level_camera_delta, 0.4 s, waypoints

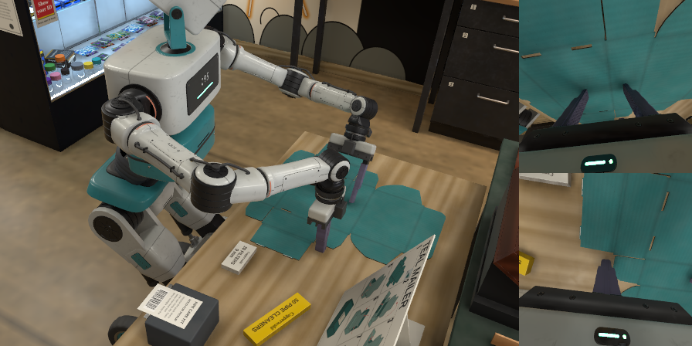R 192 924 931, 0 100 0, 47 0 88, 0. L 261 920 1146, -24 86 -45, 88 0 -48, 84. Base. Camera 939, 2 60 80, 100 -4 0

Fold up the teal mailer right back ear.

R503502499500500500500 L500515501501499499499 B500500500
